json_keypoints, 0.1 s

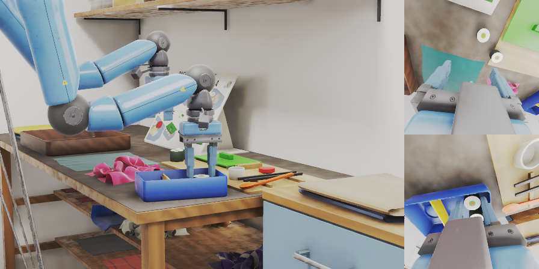R 446 -301 48, 0 0 -100, 95 -31 0, 44. L 593 150 140, 0 0 -100, 0 -100 0, 94. Base. Camera -428 -1612 344, 55 82 -13, 83 -56 -1
{"right": {"points": [445.7, -300.8, 167.6, 415.5, -291.5, 47.6, 476.1, -311.1, 47.7]}, "left": {"points": [592.9, 149.7, 259.9, 592.9, 92.7, 139.9, 592.8, 206.7, 139.9]}, "base": [0.0, 0.0, 0.000]}

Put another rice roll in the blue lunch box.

{"right": {"points": [445.7, -307.9, 189.9, 415.6, -298.2, 69.8, 476.1, -318.6, 70.0]}, "left": {"points": [592.9, 149.7, 259.9, 592.9, 92.7, 140.0, 592.8, 206.7, 139.9]}}
